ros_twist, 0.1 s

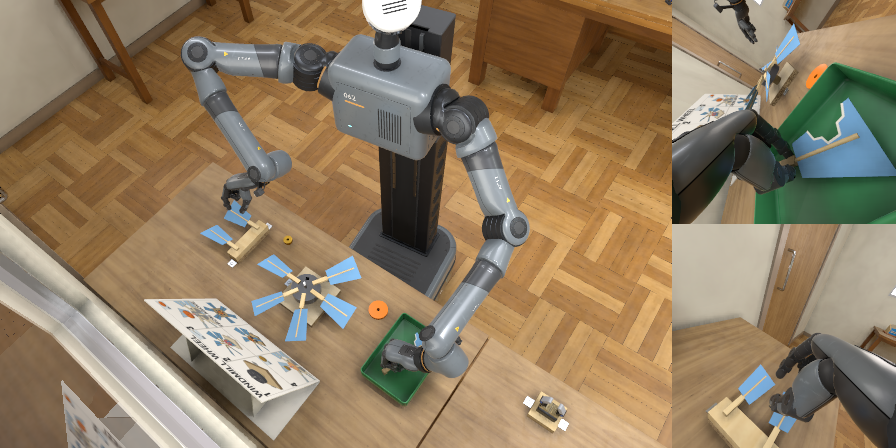R 415 -330 172, 35 -11 -93, 15 -97 17, 12, tips 17 27 124, 25 66 125, 6 44 75, -13 40 67. L 574 286 31, 30 -18 -94, 8 98 -16, 0, tips 16 -34 123, 24 -56 125, 6 -45 64, -14 -43 56. Base. Camera 948 499 1397, -42 -36 -83, -52 85 -10

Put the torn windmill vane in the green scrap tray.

right_twist: {linear: {x: 0.026, y: -0.011, z: -0.027}, angular: {x: -0.15, y: 0.18, z: 0.38}}
right_gripper: {position: 0.012}
right_thumb: {thumb_x: 0.000, thumb_y: 0.000, thumb_z: 0.000}
right_index: {index_x: 0.000, index_y: 0.000, index_z: 0.000}
right_middle: {middle_x: 0.000, middle_y: 0.000, middle_z: 0.000}
right_ring: {ring_x: 0.000, ring_y: 0.000, ring_z: 0.000}
left_twist: {linear: {x: 0.000, y: 0.000, z: 0.000}, angular: {x: 0.00, y: 0.00, z: 0.00}}
left_gripper: {position: 0.000}
left_thumb: {thumb_x: -0.010, thumb_y: 0.040, thumb_z: 0.010}
left_index: {index_x: 0.000, index_y: -0.043, index_z: 0.011}
left_middle: {middle_x: 0.000, middle_y: 0.000, middle_z: 0.000}
left_ring: {ring_x: 0.000, ring_y: 0.000, ring_z: 0.000}
cmd_vel: {linear: {x: 0.000, y: 0.000}, angular: {z: 0.00}}
